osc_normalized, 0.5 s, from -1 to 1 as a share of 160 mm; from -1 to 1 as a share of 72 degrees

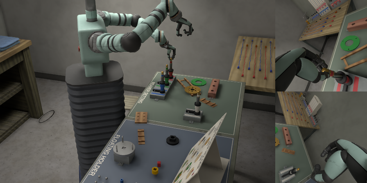R 456 -335 1392, 0 0 -100, 100 0 0, 14, tips 14 21 91, 14 58 92, 5 36 62. L 513 105 1080, 0 0 -100, -90 -44 0, 8, tips 13 -28 105, 20 -48 105, 5 -50 105. Base. Camera -51 -1846 1952, 14 86 -49, 98 -18 -3

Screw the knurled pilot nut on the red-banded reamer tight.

[0.000, 0.005, 0.001, 0.000, 0.000, 0.000, 0.64, 0.000, 0.000, 0.000, 0.000, 0.000, 0.000, 0.000, 0.000, 0.000, -0.003, 0.002, -0.002, -0.001, 0.007, -0.830, 1.00, -0.001, -0.039, -0.013, -0.009, 0.019, -0.002, -0.006, 0.023, -0.010, 0.000, 0.000, 0.000]
